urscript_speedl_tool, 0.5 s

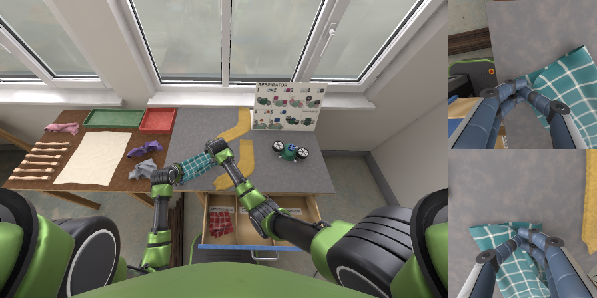R -64 820 453, -4 100 -2, 40 0 -92, 0, tips 0 -4 146, 12 2 147, -12 1 147. L -234 824 320, 0 100 0, 15 0 99, 0, tips 0 2 143, 12 -1 146, -12 2 145. Base. Head 0 57. Camera 1601, 0 84 54, 100 0 0

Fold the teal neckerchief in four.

speedl(in_tool([-0.002, 0.008, -0.008, 0.00, 0.00, 0.00]), a=5) # right
rq_move(246) # right
set_thumb([0.000, -0.082, 0.032]) # right
set_index([0.000, 0.074, 0.022]) # right
set_middle([0.000, 0.075, 0.024]) # right
speedl(in_tool([-0.001, -0.007, -0.010, 0.00, 0.00, 0.00]), a=5) # left
rq_move(242) # left
set_thumb([0.000, 0.076, 0.030]) # left
set_index([0.000, -0.071, 0.021]) # left
set_middle([0.000, -0.075, 0.022]) # left
set_base([0.000, 0.000, 0.000])
set_head([0.00, 0.00])
